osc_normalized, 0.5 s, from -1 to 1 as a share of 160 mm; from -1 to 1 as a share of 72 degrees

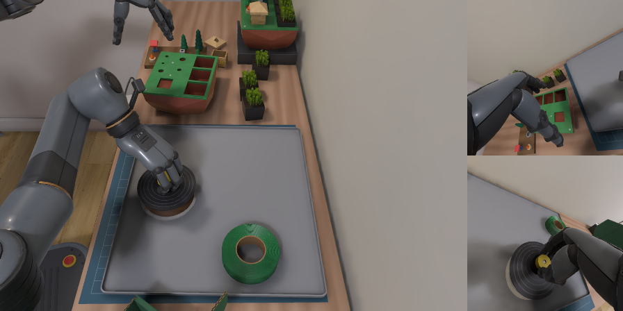R 553 -78 79, 0 1 -100, 65 -76 0, 24, tips 13 28 123, 25 68 124, 6 69 124, -14 63 121. L 570 198 251, 0 0 -100, -100 0 0, 96, tips 17 13 122, 29 -106 123, 6 -107 125, -18 -107 121. Camera 565 -545 670, 19 62 -76, 96 -28 2

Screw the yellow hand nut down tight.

[0.009, 0.001, 0.041, 0.002, -0.009, 0.004, 0.80, 0.000, 0.000, 0.000, 0.000, 0.000, 0.000, 0.000, 0.000, 0.000, 0.000, 0.000, 0.000, 0.000, 0.000, 0.000, 0.000, 0.000, 0.000, -1.00, 0.000, 0.000, 0.000, 0.000, 0.000, 0.000, 0.000, 0.000, 0.000, 0.000, 0.000, 0.000]
